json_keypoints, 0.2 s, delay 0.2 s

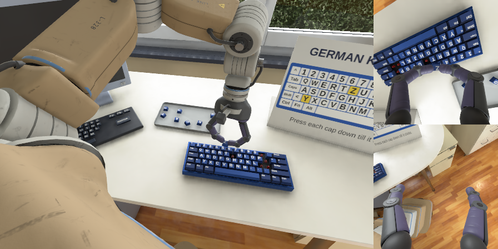R 317 -384 279, 60 13 -79, 7 -99 -11, 126, tips 0 -74 146, 0 74 147. L 386 214 63, -17 -14 -98, -28 96 -8, 10, tips 0 14 130, 0 -12 131. Base. Head 46 46. Camera 82 57 479, 48 50 -72, 72 -69 0
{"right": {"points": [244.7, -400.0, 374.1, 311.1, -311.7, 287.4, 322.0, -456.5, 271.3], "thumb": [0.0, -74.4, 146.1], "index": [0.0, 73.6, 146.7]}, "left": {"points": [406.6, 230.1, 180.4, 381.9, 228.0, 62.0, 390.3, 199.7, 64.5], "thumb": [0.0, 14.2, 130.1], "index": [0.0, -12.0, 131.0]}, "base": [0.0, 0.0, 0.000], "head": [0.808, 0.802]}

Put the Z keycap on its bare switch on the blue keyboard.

{"right": {"points": [244.5, -400.5, 374.1, 311.0, -312.2, 287.5, 322.0, -457.0, 271.4]}, "left": {"points": [424.9, 209.4, 160.2, 386.5, 194.1, 47.1, 397.9, 177.7, 47.2], "thumb": [0.0, 11.9, 128.8], "index": [0.0, -7.8, 128.8]}, "base": [0.1, -0.1, 0.000]}
